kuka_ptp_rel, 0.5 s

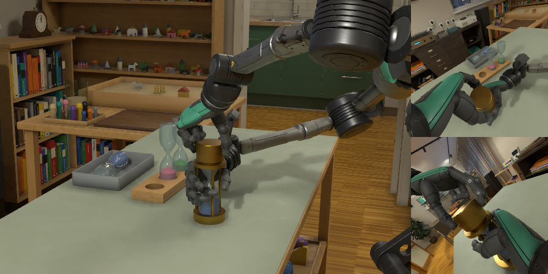R joints 29 50 -36 91 141 -47 -16, 489 -109 84, -30 93 -19, 95 32 7, 21, tips 16 28 123, 21 81 126, 3 47 125, -13 63 121, -28 72 109. L joints 118 16 -114 93 97 -31 48, 500 -139 158, -22 -29 -93, -81 59 1, 60, tips 14 -9 125, 24 -84 126, 7 -84 126, -10 -42 57, -22 -41 52. Torso joints 214. Base. Camera 522 1044 477, -1 -97 -24, -100 1 1

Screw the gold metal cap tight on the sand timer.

R: PTP_REL {A1 -2.66, A2 0.66, A3 1.31, A4 2.50, A5 0.18, A6 4.51, A7 0.00}
R: GRIP(6.3)
L: PTP_REL {A1 3.14, A2 -6.08, A3 0.88, A4 8.49, A5 -32.04, A6 -22.80, A7 64.05}
L: GRIP(59.5)
L: SET_thumb({thumb_x 1.1, thumb_y -1.1, thumb_z 0.0})
L: SET_ring({ring_x 0.2, ring_y 1.5, ring_z 6.1})
L: SET_little({little_x 0.4, little_y 2.5, little_z 4.8})
SET_torso({t1 1.1})
